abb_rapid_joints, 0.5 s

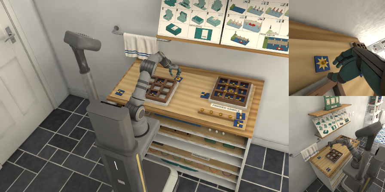R joints 9 41 20 81 -58 56 95, 602 -41 77, 0 0 -100, 54 -84 0, 24, tips 13 21 104, 18 58 105, 3 58 105. Torso joints 445. Base. Camera -837 -626 1341, 63 38 -68, 43 -90 -11
MoveAbsJ [9.0,41.1,19.8,81.4,-58.5,55.5,95.0], vmax, fine, tool0;
g_MoveTo 24.1;
Set_thumb [12.8,21.1,104.3];
Set_index [17.8,57.6,105.2];
Set_middle [3.4,57.9,105.1];
Set_torso [445.0];
Set_base [0.0,0.0,0.0];

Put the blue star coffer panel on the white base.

MoveAbsJ [9.1,48.7,18.7,72.2,-59.5,53.0,90.2], vmax, fine, tool0;
g_MoveTo 24.2;
Set_thumb [13.0,20.5,104.0];
Set_index [17.8,57.5,105.2];
Set_middle [3.4,58.4,105.0];
Set_base [0.0,-0.1,0.0];
